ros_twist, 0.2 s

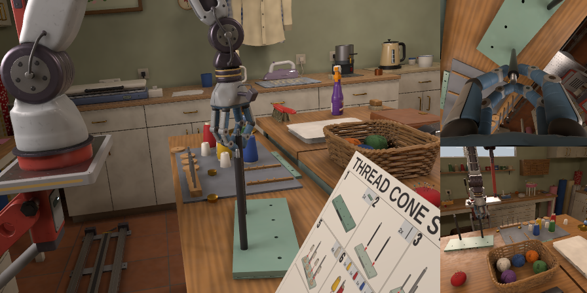R 628 -10 197, 0 0 -100, -86 -51 0, 9, tips 17 -12 146, 18 13 146, -18 5 143, -18 -5 143. Base. Camera 486 -947 458, 11 96 -27, 99 -14 -8

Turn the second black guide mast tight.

twist: {linear: {x: 0.019, y: 0.007, z: 0.000}, angular: {x: 0.00, y: 0.00, z: -0.98}}
gripper: {position: 0.000}
thumb: {thumb_x: -0.001, thumb_y: -0.038, thumb_z: 0.022}
index: {index_x: 0.000, index_y: 0.055, index_z: 0.039}
middle: {middle_x: 0.000, middle_y: 0.055, middle_z: 0.031}
ring: {ring_x: 0.000, ring_y: -0.052, ring_z: 0.035}
cmd_vel: {linear: {x: 0.000, y: 0.000}, angular: {z: 0.00}}
